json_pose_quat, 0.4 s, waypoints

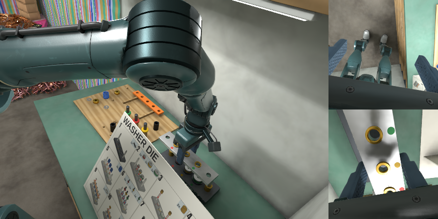R 50 -658 140, 1 0 -100, -43 90 0, 52. L 457 -16 438, 0 0 -100, 0 -100 0, 110. Base. Camera -308 -421 637, 74 -28 -62, -26 -96 12
{"right": {"position": [0.050, -0.658, 0.140], "rotation": [0.003, -0.223, 0.975, -0.001], "gripper": 0.052}, "left": {"position": [0.457, -0.016, 0.438], "rotation": [0.000, -1.000, -0.001, 0.000], "gripper": 0.110}, "base": [0.000, 0.000, 0.000]}

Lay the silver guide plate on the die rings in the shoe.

{"right": {"position": [0.066, -0.690, 0.131], "rotation": [0.003, -0.222, 0.975, -0.001], "gripper": 0.042}, "left": {"position": [0.457, -0.015, 0.438]}}
